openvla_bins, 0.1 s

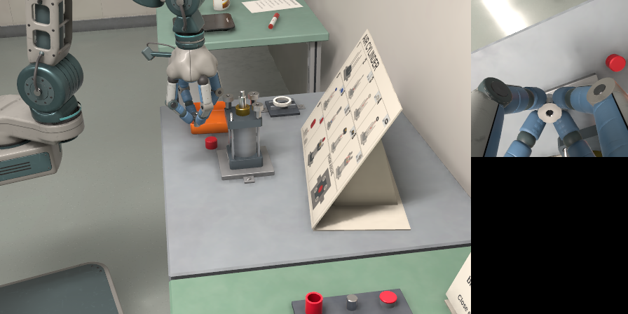R -85 -92 1379, 4 86 51, 87 -29 41, 17, tips 0 -18 156, 18 0 156, 0 18 157, -18 0 156. Base. Camera 767, -4 -86 -51

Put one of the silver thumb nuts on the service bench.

126 143 137 128 121 123 3 128 128 128 128 128 128 128 128 128 128 128 128 128 128 128
